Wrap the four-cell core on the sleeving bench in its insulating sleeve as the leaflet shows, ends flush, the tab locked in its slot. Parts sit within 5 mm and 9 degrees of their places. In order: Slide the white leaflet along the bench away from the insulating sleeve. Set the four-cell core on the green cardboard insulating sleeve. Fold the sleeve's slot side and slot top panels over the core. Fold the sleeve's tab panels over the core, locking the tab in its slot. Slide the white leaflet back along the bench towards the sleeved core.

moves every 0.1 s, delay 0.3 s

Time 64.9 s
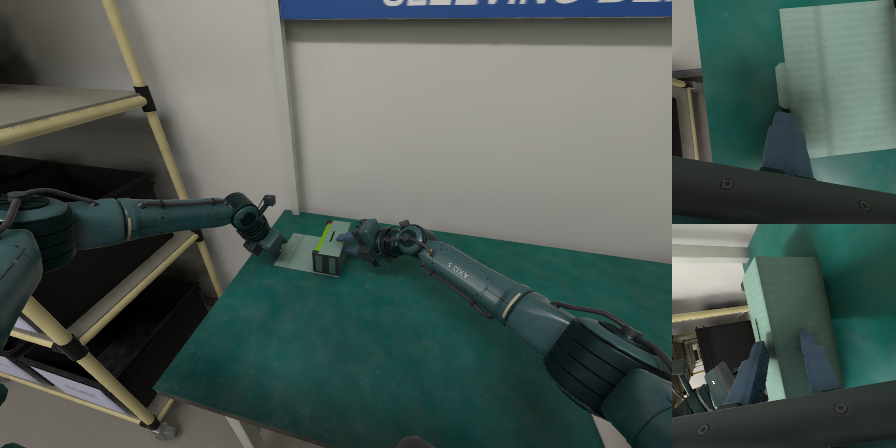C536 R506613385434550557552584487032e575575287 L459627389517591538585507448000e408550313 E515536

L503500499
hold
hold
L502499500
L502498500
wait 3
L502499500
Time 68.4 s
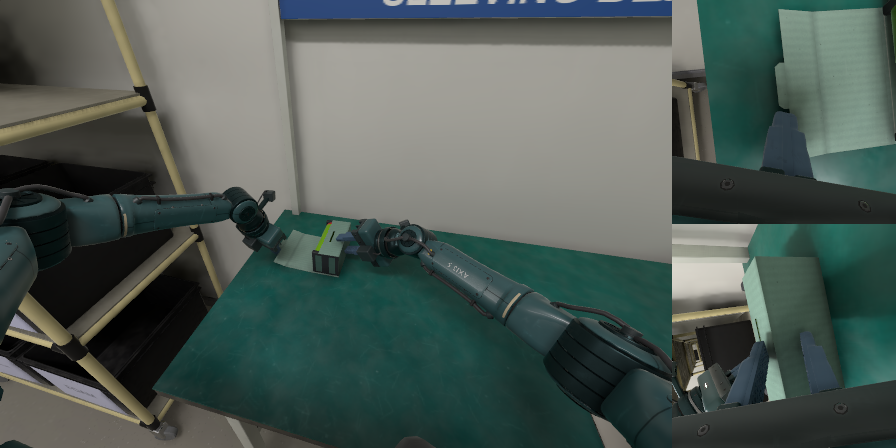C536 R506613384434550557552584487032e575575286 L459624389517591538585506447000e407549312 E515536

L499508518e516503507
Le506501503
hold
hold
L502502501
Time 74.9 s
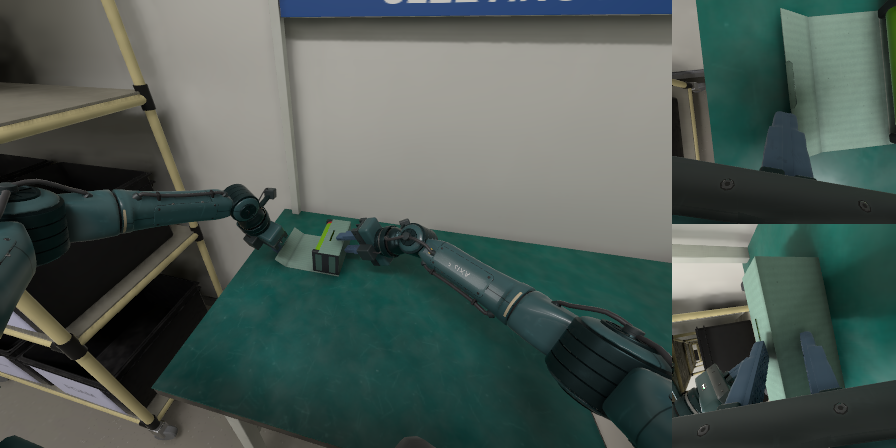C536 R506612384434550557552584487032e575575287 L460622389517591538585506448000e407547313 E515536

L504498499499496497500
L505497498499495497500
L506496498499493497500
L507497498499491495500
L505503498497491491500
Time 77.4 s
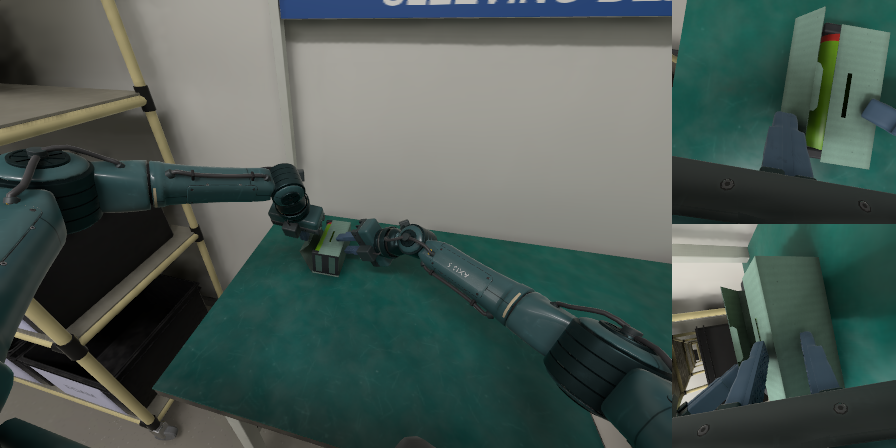C536 R506613384434550556552584487032e575575287 L482607383506590543596507472000e420539319 E515536

hold
hold
hold
L500502501
hold
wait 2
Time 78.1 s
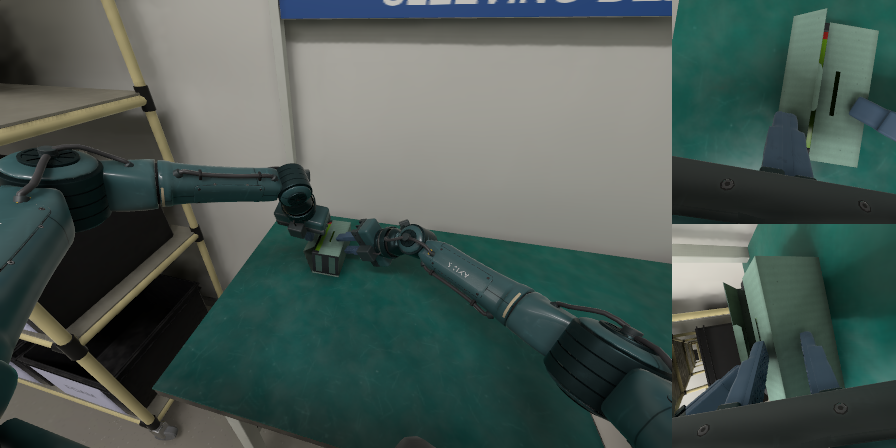C536 R506613384434550556552584487032e575575287 L484607382506590543596507472000e420539319 E515536

L501501500
L503501500
L506500499
L508500498
L508500498
L507501499
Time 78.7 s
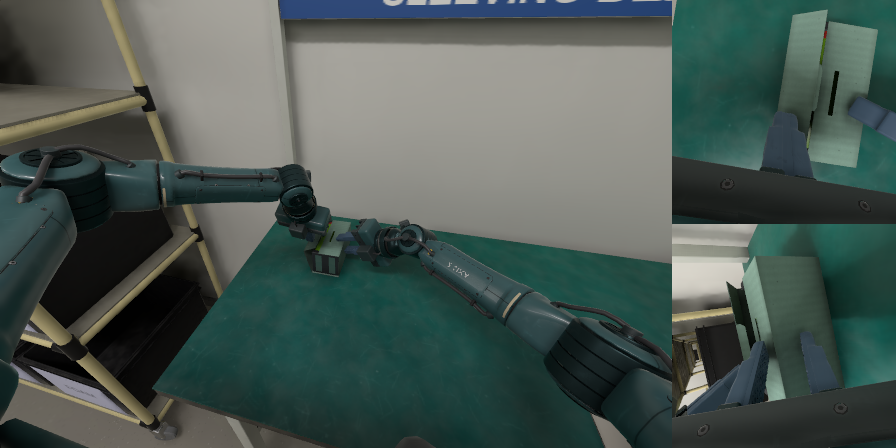C536 R506613384434550556552584487032e575575287 L485607382506590543596507472000e421539319 E515536

L505502499
L504502499
hold
L501502500
hold
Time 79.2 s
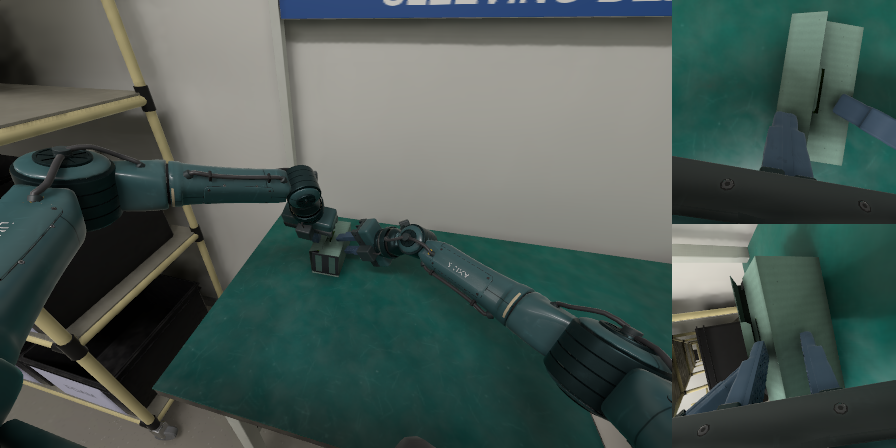C536 R506613384434550556552584487032e575575287 L489607381506590543596507472000e423539320 E515536

L501502500
L501502500
L501503500
L501503500
L501503500
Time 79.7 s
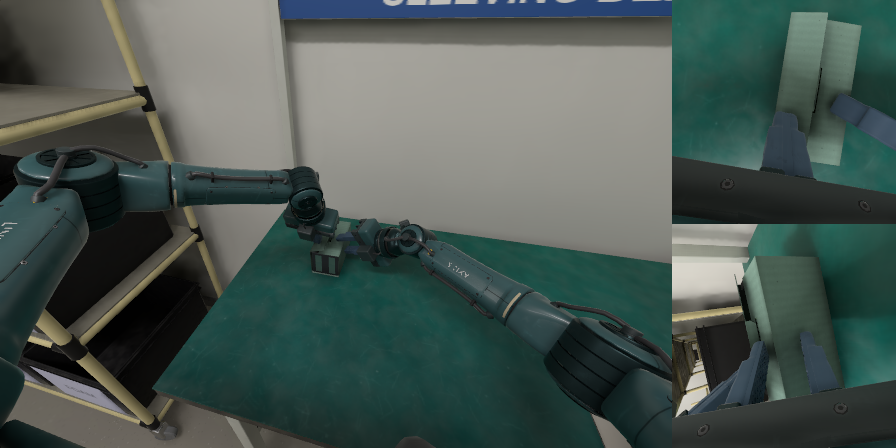C536 R506613384434550556552584487032e575575287 L489608381506590543596507472000e424539320 E515536

L501502500
L501502500
L501503500
hold
L500504500
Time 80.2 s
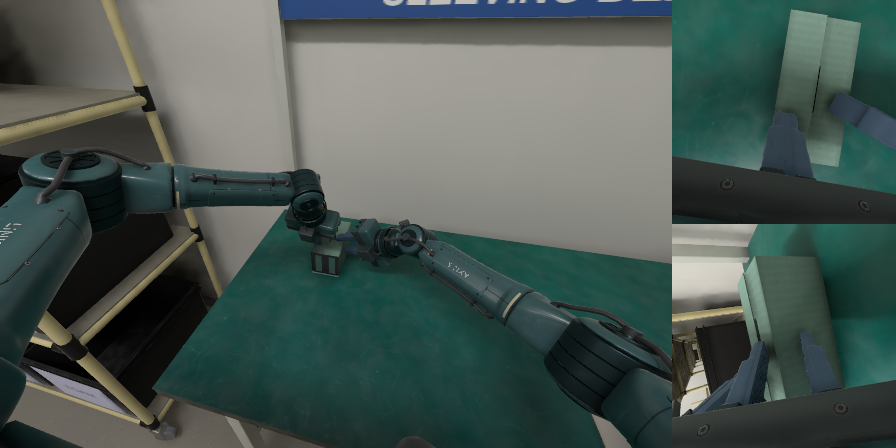C536 R506613384434550556552584487032e575575287 L490609381506590543596507472000e424540321 E515536

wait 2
R501498499 L500501500
R502494498500500500505 L499497498499500500510
R504487496 L497490496500500500508
R504480494500500500514 L495483494500500500515
R503474492 L491479491e488486495
R501472491500500500518 L487480490500500500527
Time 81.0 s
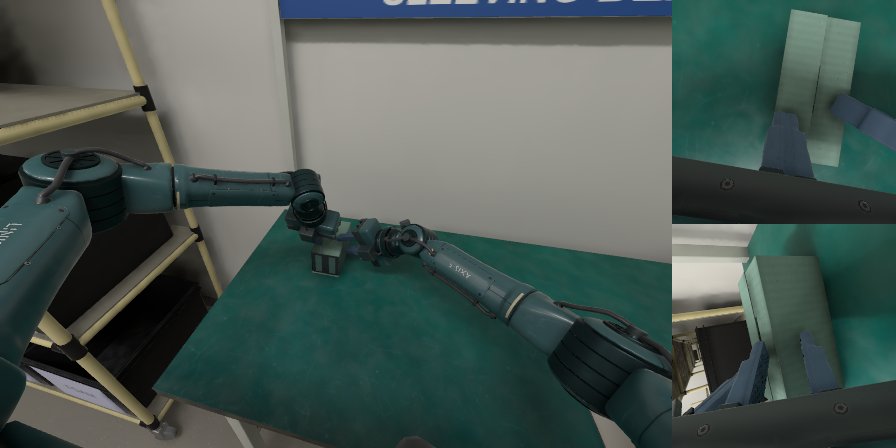C536 R506611384434550556552584487037e578574286 L489608380506590543596507472007e423539320 E515536

R499470491 L484481489
R498470491500500500518 L484481488500500500524
R498472492 L483481488
R498475493500500500507 L483482488500500500522
R498482495 L483482488
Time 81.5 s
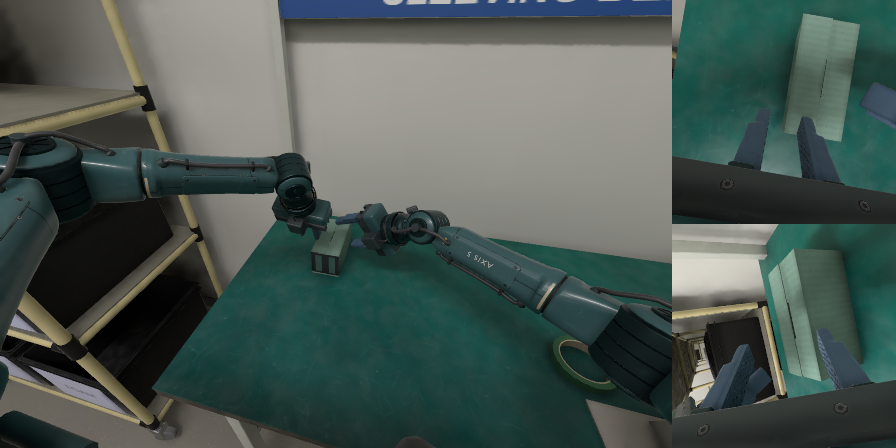C536 R507597379434550557552584487068e587566286 L483598375506590543596507472037e414533316 E515536

R499488497 L484482489499500501519
R500495498 L485483490
R500498499 L487486490500500500507
L490490493
L493493496
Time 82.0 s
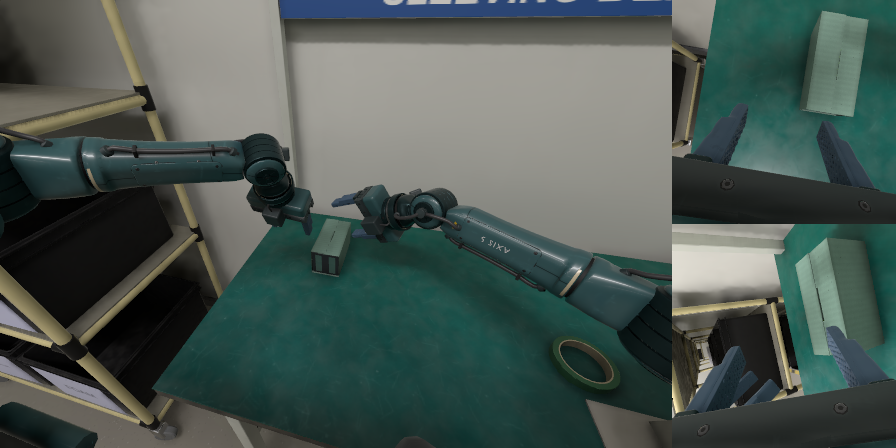C536 R506587377435550557552584487080e590561287 L475588369506590543596507472075e405530310 E515536

hold
hold
L500500500
hold
hold
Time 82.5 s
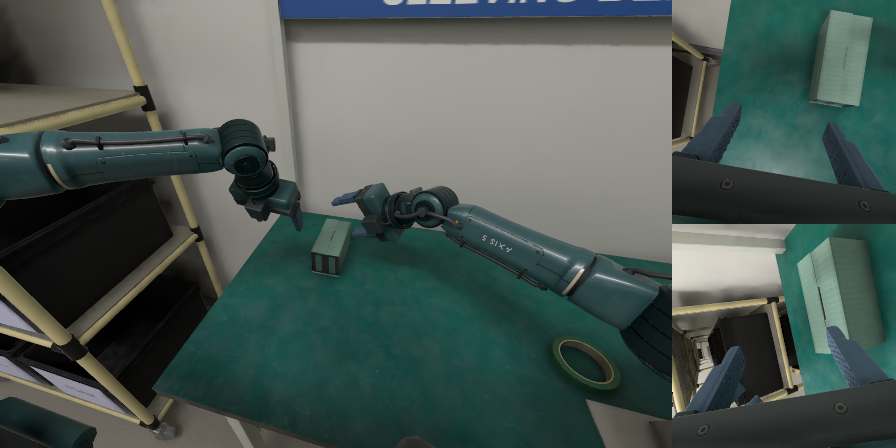C536 R506587376434550557552584487080e590561287 L471584366506590543596507472079e402530308 E515536

hold
hold
L500499500
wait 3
R500493501499500499500
R500485502499500497504
R500473504499500495500
R501464505498500493505
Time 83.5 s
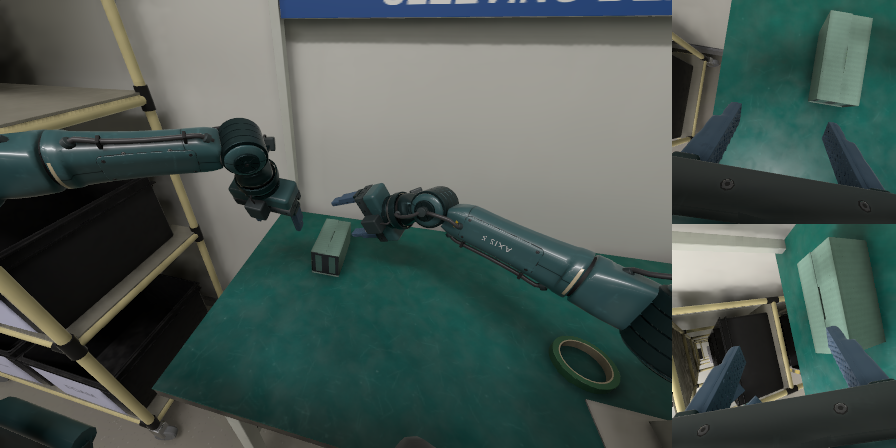C536 R506587376435550557552584487080e590561287 L471583366506590543596507472079e402529308 E515536

R500454507498500492500
R500450507498500491503
R502450505498500490500
R506453502498500490500
R514462495497500491500
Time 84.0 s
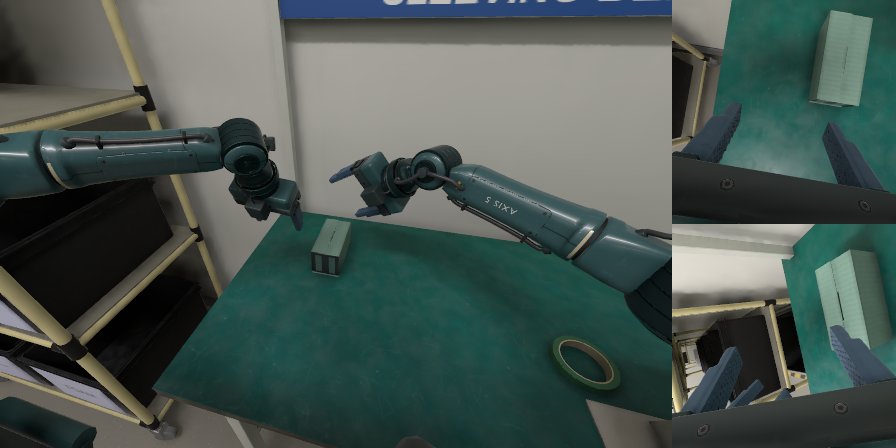C536 R506569379441558555561577484089e585545291 L471583366506590543596507472079e402529308 E515536

R523473487497500490504
R533485477498500490500
R540494470498500490500
R544499466497500490500
R545500465497500490504
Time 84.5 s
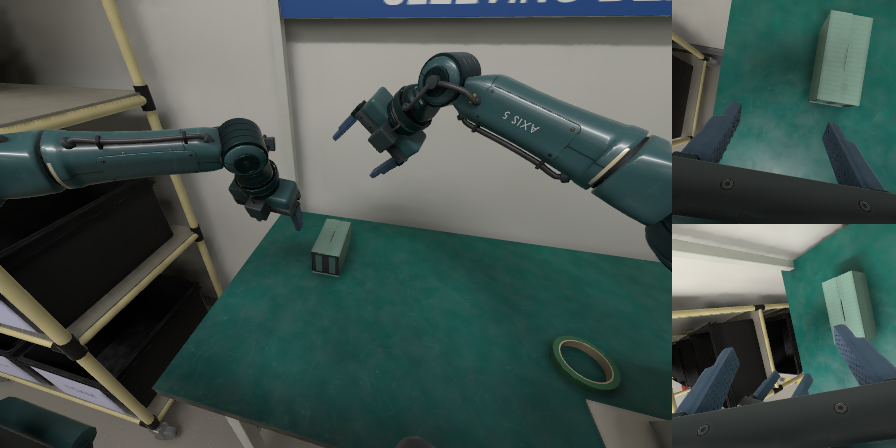C536 R514549376452571552574564481093e587530290 L471583366506590543596507472079e402529308 E515536

R545500464497500490500
R545500465497500490500
R545500465496500489500
R545500464496499489504
R545499464497499490500
